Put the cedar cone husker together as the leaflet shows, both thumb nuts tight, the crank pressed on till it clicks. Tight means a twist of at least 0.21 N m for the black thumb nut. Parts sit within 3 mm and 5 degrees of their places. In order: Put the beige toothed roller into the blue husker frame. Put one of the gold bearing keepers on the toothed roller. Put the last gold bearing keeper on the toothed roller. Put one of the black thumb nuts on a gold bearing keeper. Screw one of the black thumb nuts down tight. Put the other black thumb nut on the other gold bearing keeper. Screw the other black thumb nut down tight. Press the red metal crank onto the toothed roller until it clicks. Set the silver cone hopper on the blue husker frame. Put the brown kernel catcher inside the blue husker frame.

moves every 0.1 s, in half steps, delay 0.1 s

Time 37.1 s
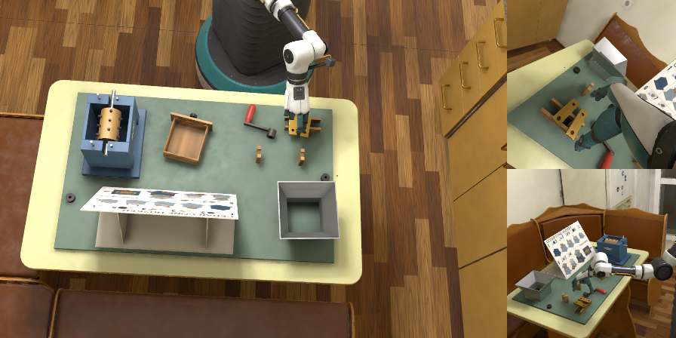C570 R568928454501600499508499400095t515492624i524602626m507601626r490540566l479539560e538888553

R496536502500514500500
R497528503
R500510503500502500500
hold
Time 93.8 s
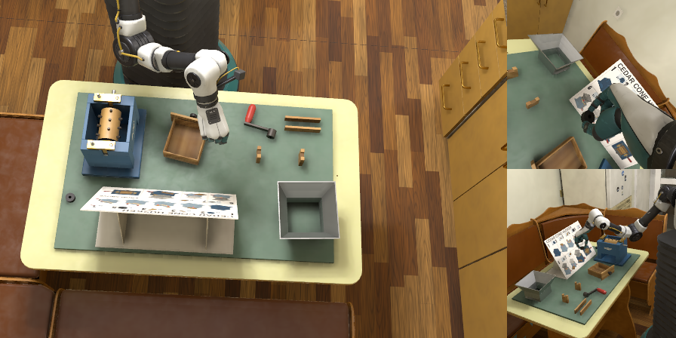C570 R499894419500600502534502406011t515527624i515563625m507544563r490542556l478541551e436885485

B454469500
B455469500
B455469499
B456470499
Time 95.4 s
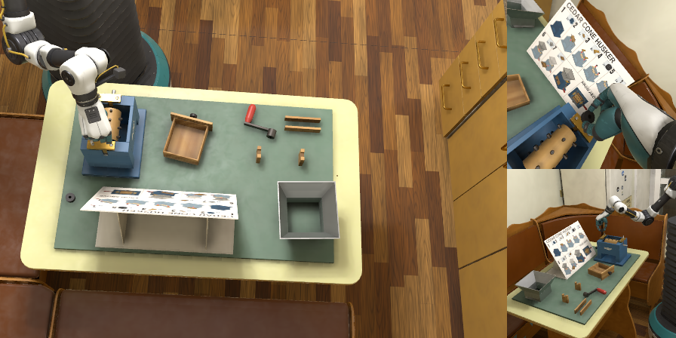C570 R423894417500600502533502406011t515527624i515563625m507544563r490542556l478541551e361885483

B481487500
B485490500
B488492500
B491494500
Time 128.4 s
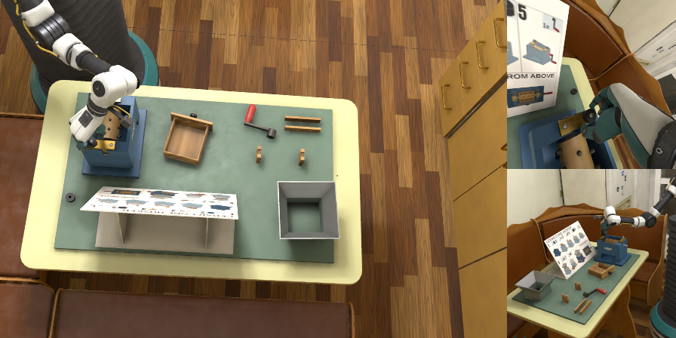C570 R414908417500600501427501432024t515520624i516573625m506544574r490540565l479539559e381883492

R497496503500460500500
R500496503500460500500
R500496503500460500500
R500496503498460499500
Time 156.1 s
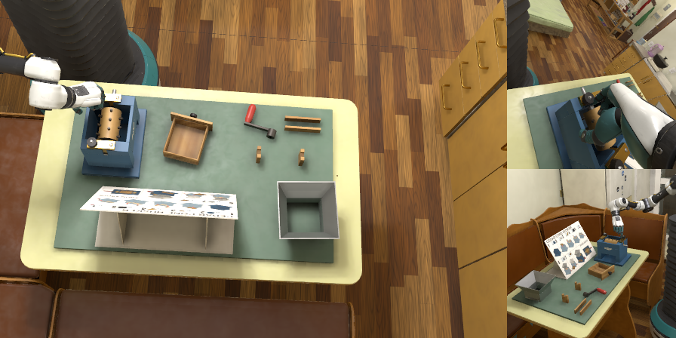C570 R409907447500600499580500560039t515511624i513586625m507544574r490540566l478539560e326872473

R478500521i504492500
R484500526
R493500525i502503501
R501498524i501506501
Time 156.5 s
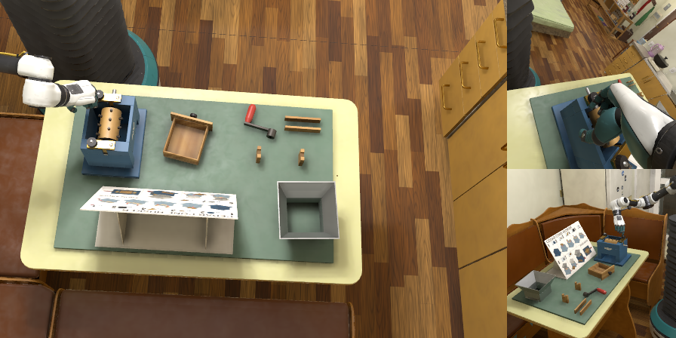C570 R405907448500600499580500560032t515511624i516573625m507544574r490540566l478539560e320868472

R505498522i500509501
R510498519i500511501
R516498518i499513500
R521498515i498514500
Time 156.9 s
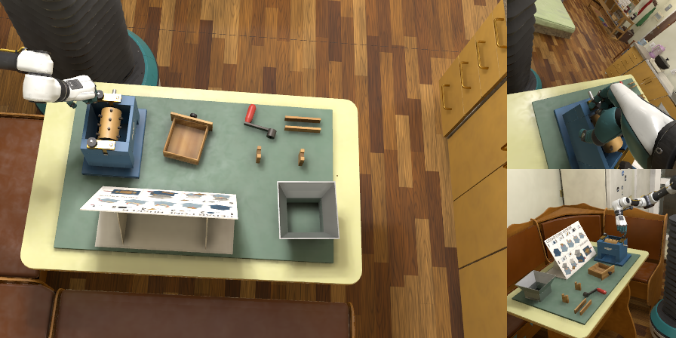C570 R405907452500600499579500561032t515511624i517573625m507544574r490540566l478539560e318868472

R526498509i498515500
R526498500i498512500
R525498492i498508499
R518500491i497502499
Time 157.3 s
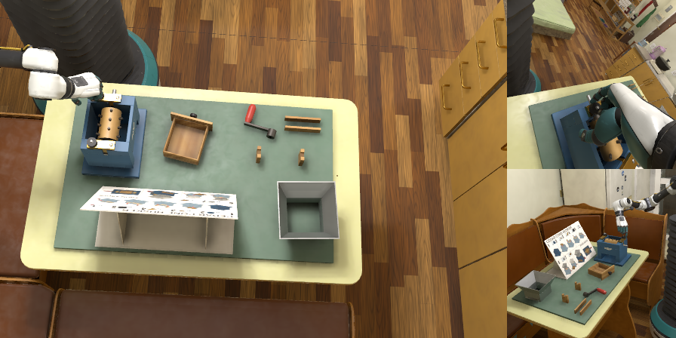C570 R408907454500600499579500561039t515511624i517588626m507544574r490540566l478539560e323873474

R510498498i499495500
Ri500493500
R500496503
Ri500494500
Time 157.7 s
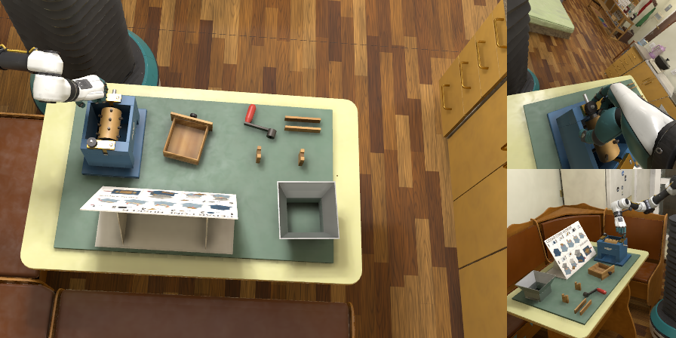C570 R411907452500600500579500561039t515511624i515587625m507544574r490540566l478539560e327875475

Ri500494500
R501496498i500493501
R503494493i500492501
R501494486
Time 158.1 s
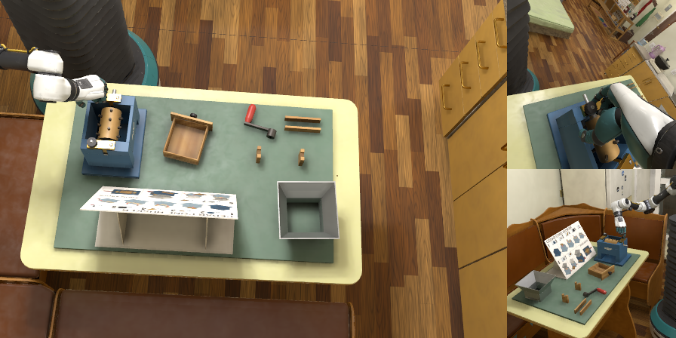C570 R411907452500600500579500561039t515511624i515586625m507544574r490540566l478539560e327875475

R500496482i501492500
R494498482i501492499
R489498486i501491499
R482498491
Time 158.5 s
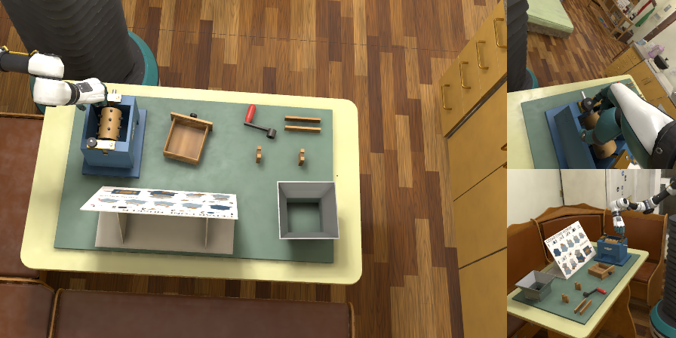C570 R412907449500600500579500561038t515511624i514585626m507544574r490540566l478539560e329875474

R478498495i502491500
R476498501
R477498510i504492500
R478498518
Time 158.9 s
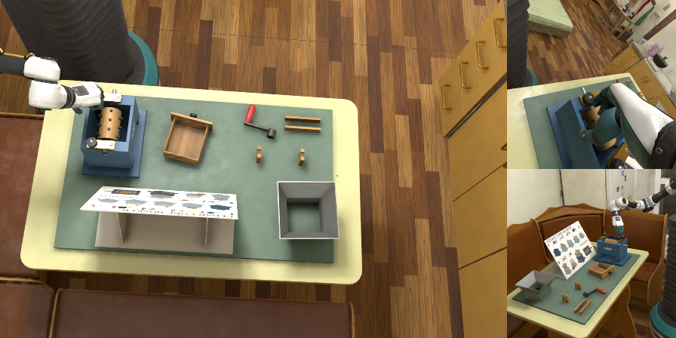C570 R409907447500600499580500560036t515511624i513581625m507544574r490540566l478539560e325871473

R482498522i503500500
R491498524i502505501
R497498523i501508501
R504500524i500510501
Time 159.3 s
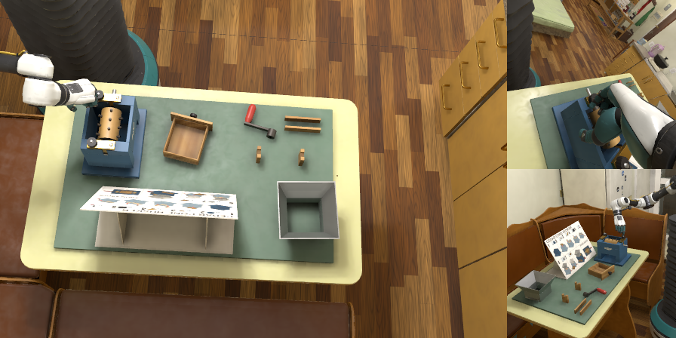C570 R405907450500600499580500560031t515511624i517572625m507544574r490540566l478539560e319867472

R508500522i500512501
R513500519i499514501
R519500515i498515501
R524498509i498514500
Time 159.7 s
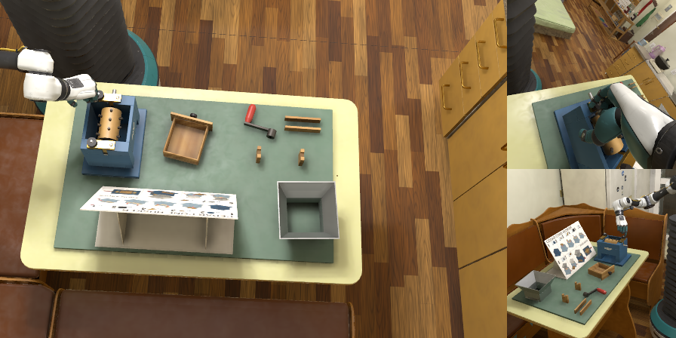C570 R405907453500600499579500561033t515511624i518575626m507544574r490540566l478539560e319868473

R526496503i498511499
R524498496i498506499
R519498492i498499499
R513498490i499494500
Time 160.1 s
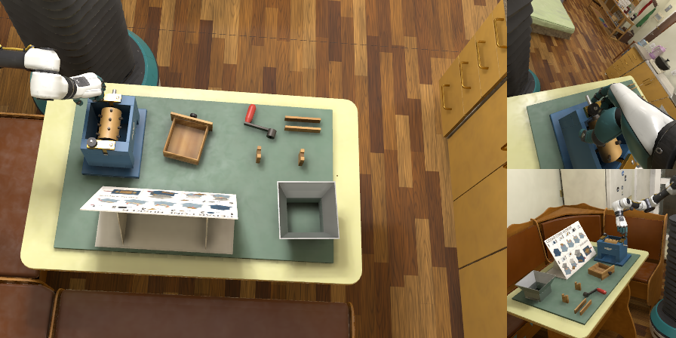C570 R410907454500600499579500561041t515511624i516590625m507544574r490540566l478539560e325874475

R510496488i500493500
R504498485
R501496483i500496500
R494498482i500496500
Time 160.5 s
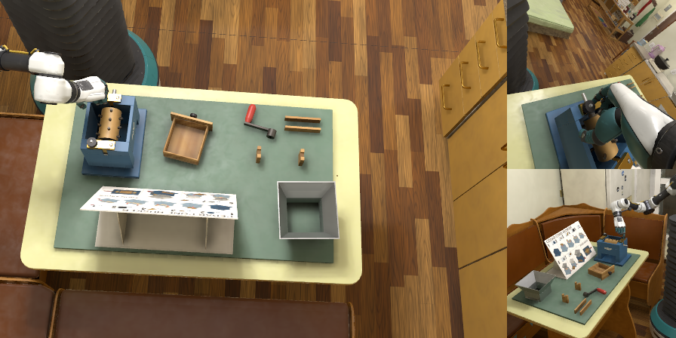C570 R412907451500600500579500561038t515511624i515585625m507544574r490540566l478539560e329876475

R489498486i500494500
R482498488i500493501
R479498494i501492501
R477498500
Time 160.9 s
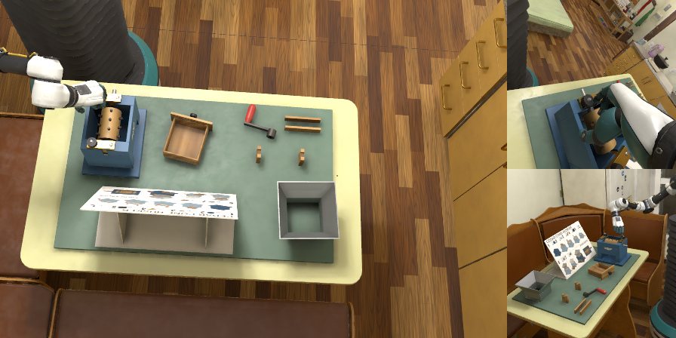C570 R410907447500600500580500561039t515511624i514587625m507544574r490540566l478539560e328874474

R475498508i503491500
R476498517i504492500
R478498524
R489498527i503501500
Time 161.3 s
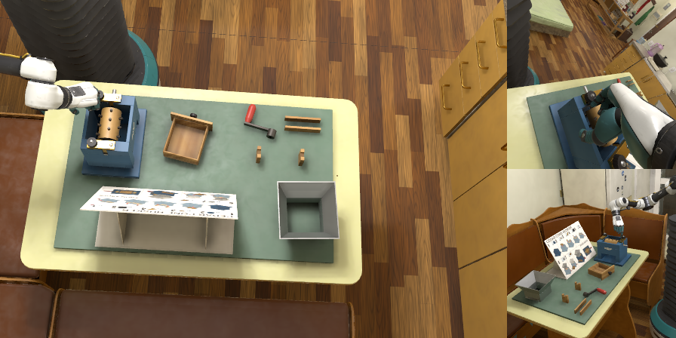C570 R406907447500600499580500560033t515511624i514576625m507544574r490540566l478539560e322869472

R496498527i502505500
R504500527i501507500
R508498522i499509501
R513500519i499510501
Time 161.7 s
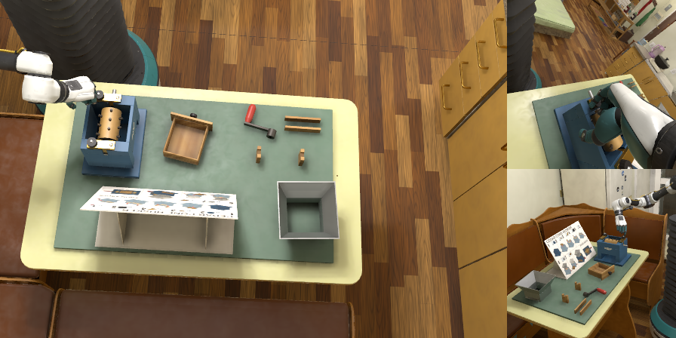C570 R404907451500600499580501561032t515511624i517574625m507544574r490540566l478539560e318867472

R519498515i498511500
R525498510i498510500
R526498506i497509499
R525498497
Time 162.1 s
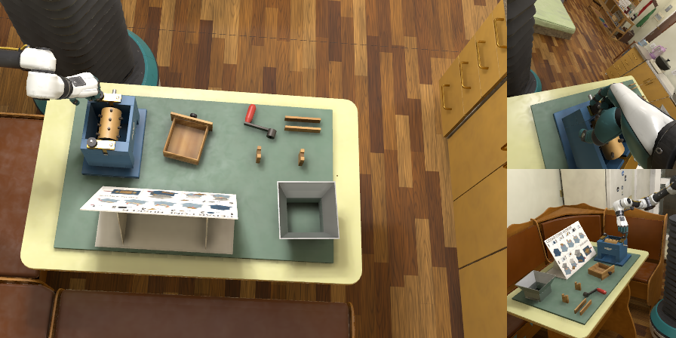C570 R407907454500600500579500561037t515511624i517582626m507544574r490540566l478539560e321871474

R522498492i498500500
R519498487i500496500
R513498484i501495500
R507496482
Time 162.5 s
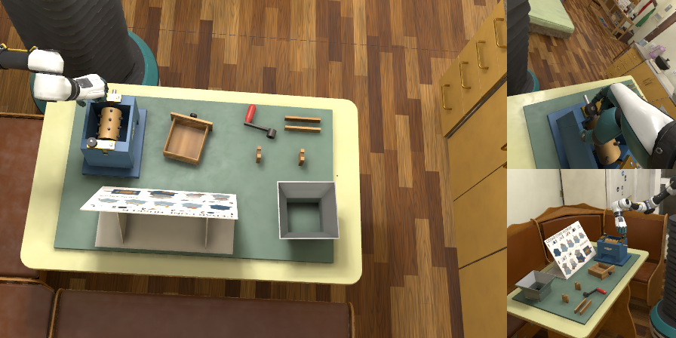C570 R412907453500600500579500561039t515511624i514586625m507544574r490540566l478539560e328876476

R501496480
R492496481
R487496481i500497501
R483496486
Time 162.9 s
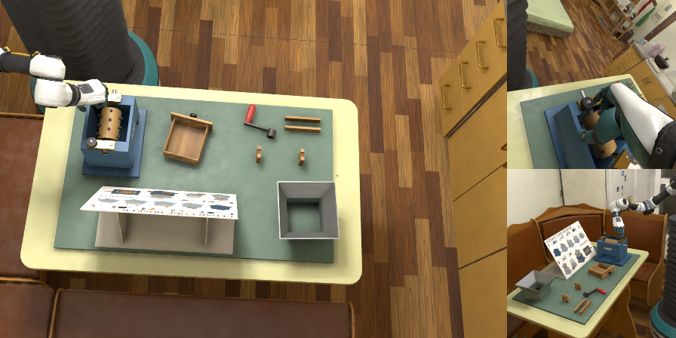C570 R412907448500600500579500561038t515511624i515584625m507544574r490540566l478539560e330875475

R478498492
R474498500i501495500
R472498506
R473498514i502495500
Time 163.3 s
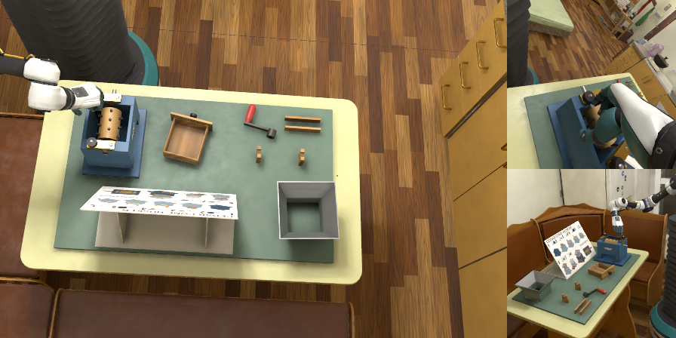C570 R408907446500600499580500560038t515511624i513584626m507544574r490540566l478539560e326871473

R477498522i502498500
R484498529i502501500
R494498533i502503500
R502498532i501503500
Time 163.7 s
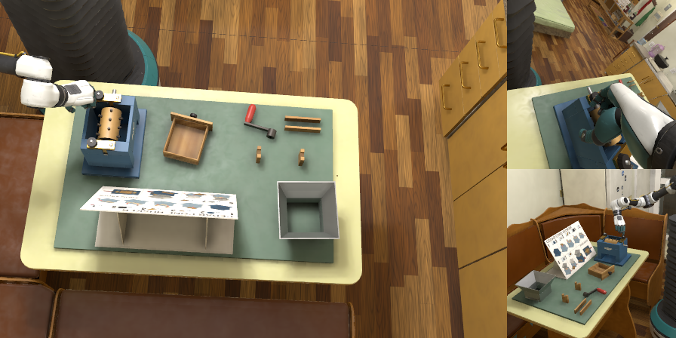C570 R404907449500600499580500560035t515511624i515578625m507544574r490540566l478539560e318866471

R509498530i500505500
R515498525
R522498520i499501500
R527498514
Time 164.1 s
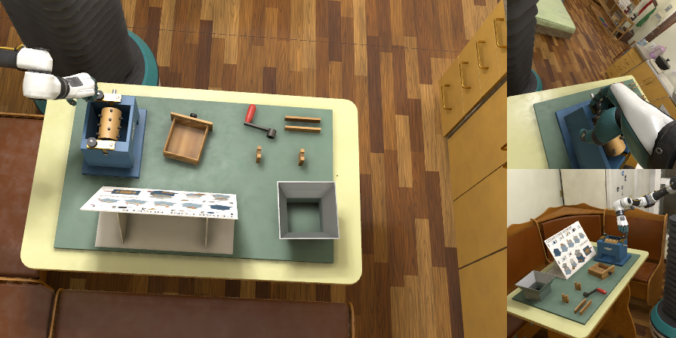C570 R405907454500600499579500561036t515511624i516582625m507544574r490540566l478539560e317867473

R532496508i499500500
R531496497
R532496490
R525498495
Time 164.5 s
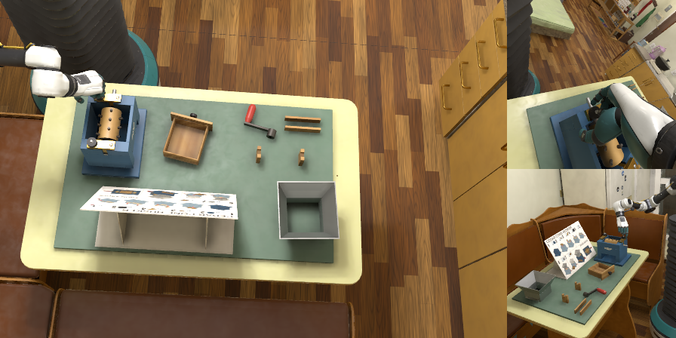C570 R410907456500600500579500561037t515511624i515582625m507544574r490540566l478539560e325875476

R522498505
R515498510
R510498510
hold
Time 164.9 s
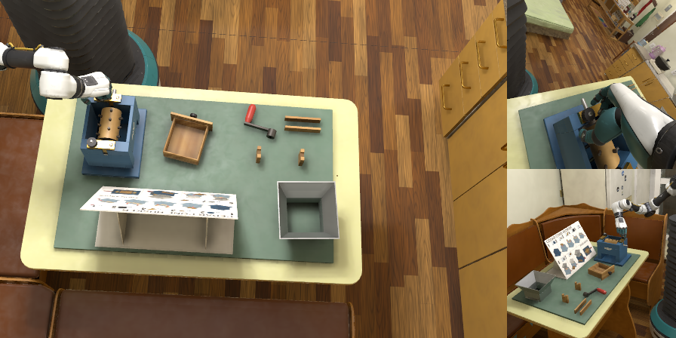C570 R415908455500600500579500561037t515511624i515582625m507544574r490540566l478539560e332879478

hold
hold
Rt500505500i500495500
hold
Ri500495500
